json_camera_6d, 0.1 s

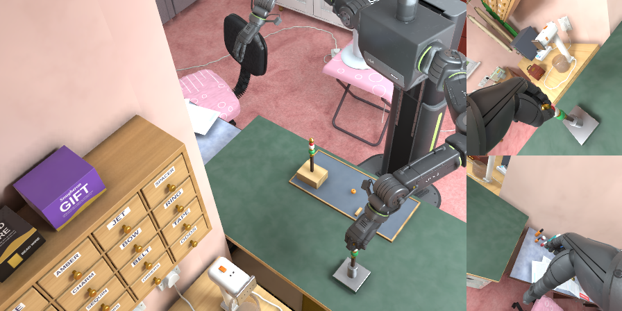R 66 -383 1790, 14 64 76, -83 49 -26, 81, tips 13 -10 103, 18 89 104, 3 90 105, -11 90 102, -24 88 86. L 346 246 1346, 15 64 76, 82 -51 27, 6, tips 17 -31 104, 19 -51 106, 5 -48 104, -8 -34 51, -18 -33 45. Base. Camera 1433, -14 -64 -76
{"right": {"position": [0.066, -0.383, 1.790], "rotation": [0.535, 0.593, -0.602, -0.833, 0.489, -0.258], "gripper": 0.081, "thumb": [0.013, -0.010, 0.103], "index": [0.018, 0.089, 0.104], "middle": [0.003, 0.090, 0.105], "ring": [-0.011, 0.090, 0.102], "little": [-0.024, 0.088, 0.086]}, "left": {"position": [0.346, 0.246, 1.346], "rotation": [-0.559, -0.576, 0.596, 0.816, -0.511, 0.270], "gripper": 0.006, "thumb": [0.017, -0.031, 0.104], "index": [0.019, -0.051, 0.106], "middle": [0.005, -0.048, 0.104], "ring": [-0.008, -0.034, 0.051], "little": [-0.018, -0.033, 0.045]}, "base": [0.000, 0.000, 0.000]}

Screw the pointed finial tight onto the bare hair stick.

{"right": {"position": [0.066, -0.383, 1.790], "rotation": [0.534, 0.593, -0.602, -0.833, 0.489, -0.258], "gripper": 0.081, "thumb": [0.013, -0.010, 0.103], "index": [0.018, 0.089, 0.104], "middle": [0.003, 0.090, 0.105], "ring": [-0.011, 0.090, 0.102], "little": [-0.024, 0.088, 0.086]}, "left": {"position": [0.348, 0.247, 1.344], "rotation": [-0.187, -0.733, 0.654, 0.973, -0.232, 0.019], "gripper": 0.000, "thumb": [0.012, -0.046, 0.098], "index": [0.018, -0.039, 0.102], "middle": [0.005, -0.041, 0.101], "ring": [-0.008, -0.034, 0.049], "little": [-0.018, -0.034, 0.043]}, "base": [0.000, 0.000, 0.000]}
